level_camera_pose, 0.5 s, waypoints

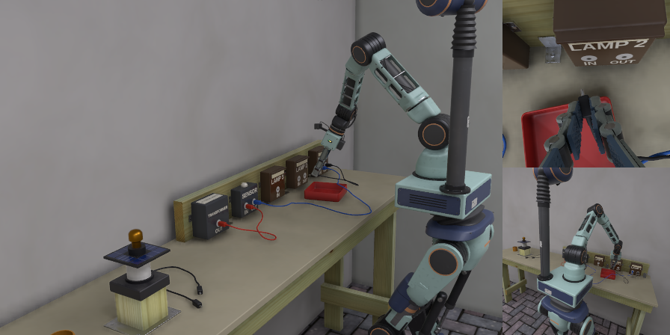R 249 614 2230, -41 90 14, 34 1 94, 13. Base. Camera 704, -1 26 97, 100 3 0
R562653807459590514534501594013 B500500500

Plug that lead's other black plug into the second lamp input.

R558659808463590523554500584000
